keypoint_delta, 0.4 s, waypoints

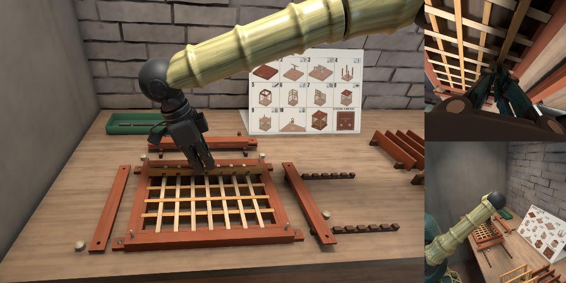R -7 382 457, 38 93 3, -8 0 100, 8. Camera 450, 2 57 82, 100 -4 0

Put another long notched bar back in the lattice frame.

R500511500499500508500499493
